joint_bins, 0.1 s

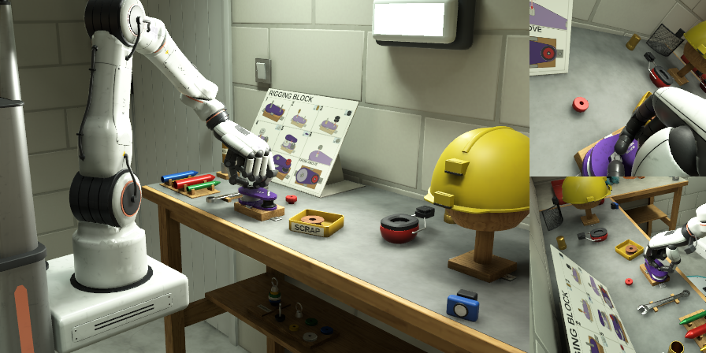R joints -28 6 117 -63 74 91, 535 101 60, 1 1 -100, 47 -88 0, 3, tips 24 49 154, 26 81 157, 9 64 89, -14 61 80, -31 59 72. Torso joints 457. Base. Camera -511 -1127 533, 64 72 -26, 74 -67 -1

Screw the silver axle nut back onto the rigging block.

130 141 110 132 156 140 1 128 128 128 127 129 129 128 128 128 128 128 128 128 128 128 128 128 128 128
